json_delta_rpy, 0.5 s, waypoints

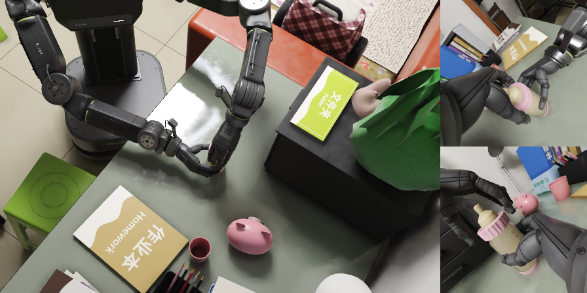R 616 275 65, -3 98 -21, 100 3 1, 49, tips 13 8 104, 18 70 105, 4 71 105, -10 71 102, -23 66 92. L 615 278 122, -1 1 -100, -75 66 1, 71, tips 13 3 105, 18 -81 106, 4 -81 105, -10 -81 102, -24 -80 90. Camera 1162 41 1370, -40 17 -90, 21 97 10

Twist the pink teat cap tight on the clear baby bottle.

{"right": {"position": {"x": -0.2, "y": 0.0, "z": -0.2}, "rotation": {"roll": 0.0, "pitch": 0.1, "yaw": -0.1}, "grip": 0.43, "thumb": {"thumb_x": 2.4, "thumb_y": 36.0, "thumb_z": -10.0}, "index": {"index_x": -0.3, "index_y": -19.2, "index_z": -3.0}, "middle": {"middle_x": 0.6, "middle_y": -11.4, "middle_z": -2.1}, "ring": {"ring_x": 0.6, "ring_y": -4.6, "ring_z": -0.8}, "little": {"little_x": -1.0, "little_y": -1.0, "little_z": 0.0}}, "left": {"position": {"x": 0.2, "y": -2.8, "z": 0.1}, "rotation": {"roll": -0.4, "pitch": 0.0, "yaw": 65.2}, "grip": 0.87, "thumb": {"thumb_x": 0.0, "thumb_y": -0.8, "thumb_z": 0.0}, "index": {"index_x": -0.1, "index_y": 0.0, "index_z": 0.0}, "middle": {"middle_x": 0.2, "middle_y": 0.2, "middle_z": 0.1}, "ring": {"ring_x": 0.0, "ring_y": 0.6, "ring_z": 0.0}, "little": {"little_x": 0.0, "little_y": -0.2, "little_z": -0.1}}}
